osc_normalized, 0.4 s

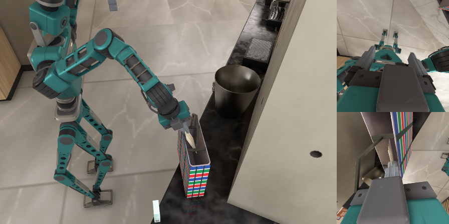R 540 -473 1141, 42 10 -90, -91 0 -42, 0. L 325 -18 1404, 0 0 -100, 0 -100 0, 94. Camera 408 -1029 1830, 9 68 -73, 99 -13 0

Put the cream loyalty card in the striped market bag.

[0.004, 0.000, -0.004, 0.000, 0.000, 0.000, 0.72, 0.000, 0.000, 0.000, 0.000, 0.000, 0.000, -1.00]
